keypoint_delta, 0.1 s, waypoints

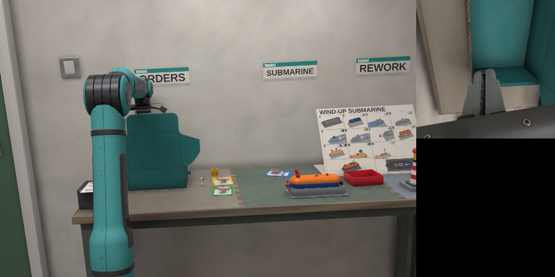R -280 340 1618, 2 99 -12, 25 -12 -96, 3. Base. Camera 1310, -1 20 98, 100 5 0

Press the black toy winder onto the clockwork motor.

R635506480499500500487502508
